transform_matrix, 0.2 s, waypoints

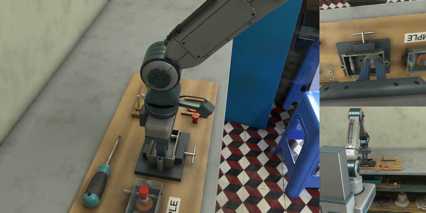R 579 81 871, 0 1 -100, -13 99 1, 12. Camera 414 541 1438, 26 -70 -67, -94 -34 -1
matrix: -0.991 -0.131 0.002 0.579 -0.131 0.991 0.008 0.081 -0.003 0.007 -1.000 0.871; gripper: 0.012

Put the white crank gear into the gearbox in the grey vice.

gripper: 0.022
